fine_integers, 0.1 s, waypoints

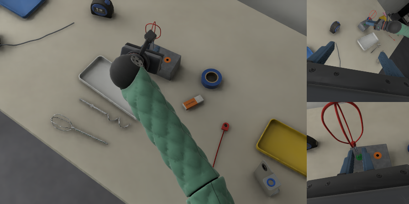R 948 -114 87, 81 12 -58, 14 -99 0, 20. L 835 299 270, 33 -78 -52, -79 -53 30, 110. Camera 332 -459 1070, 41 23 -88, 50 -87 1
94766,-11384,8704,-27248,-1923,-14138,1988,83545,29864,26998,20892,-8968,9172,11000

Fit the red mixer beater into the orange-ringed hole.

95757,-11351,8019,-27257,-1972,-14202,1988,83478,29868,27010,20896,-8979,9191,11000
